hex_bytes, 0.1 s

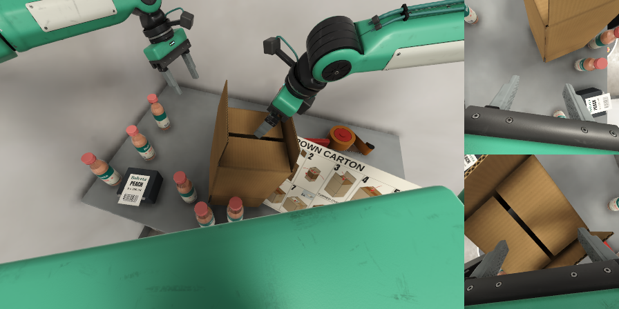R 96 373 341, -30 94 19, 51 -2 86, 110. L -133 375 475, 31 94 -17, -51 1 -86, 69. Base. Head -10 58. Camera 748, 0 85 52, 100 0 0

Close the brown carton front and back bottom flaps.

82B7EC7FF8008008000008008008008008008005E4800800800800800
